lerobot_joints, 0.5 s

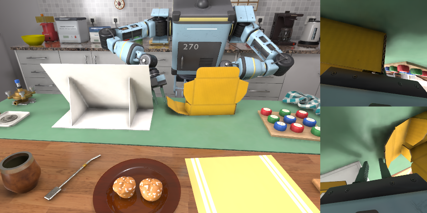R joints 102 61 -98 119 57 -48 67, 498 -218 44, 41 31 -86, -10 95 29, 30. L joints 79 35 -87 123 8 -93 92, 478 129 23, 71 7 -70, -10 99 0, 9. Torso joints 400. Base. Camera 1360 -161 442, -89 -6 -44, -7 100 0
{"right_j1.pos": 102.5, "right_j2.pos": 60.5, "right_j3.pos": -98.1, "right_j4.pos": 119.2, "right_j5.pos": 56.6, "right_j6.pos": -48.2, "right_j7.pos": 67.2, "right_grip.pos": 27, "left_j1.pos": 79.4, "left_j2.pos": 35.3, "left_j3.pos": -87.5, "left_j4.pos": 123.5, "left_j5.pos": 8.4, "left_j6.pos": -92.6, "left_j7.pos": 91.7, "left_grip.pos": 8, "t1.pos": 399.6, "forward.pos": 0.0, "left.pos": 0.0, "turn_left.pos": 0.0}

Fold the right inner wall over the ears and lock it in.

{"right_j1.pos": 98.5, "right_j2.pos": 58.2, "right_j3.pos": -95.4, "right_j4.pos": 113.8, "right_j5.pos": 66.8, "right_j6.pos": -34.9, "right_j7.pos": 63.0, "right_grip.pos": 27, "left_j1.pos": 79.0, "left_j2.pos": 35.5, "left_j3.pos": -88.1, "left_j4.pos": 122.6, "left_j5.pos": 7.6, "left_j6.pos": -91.7, "left_j7.pos": 91.9, "left_grip.pos": 6, "t1.pos": 399.3, "forward.pos": 0.0, "left.pos": 0.0, "turn_left.pos": 0.0}
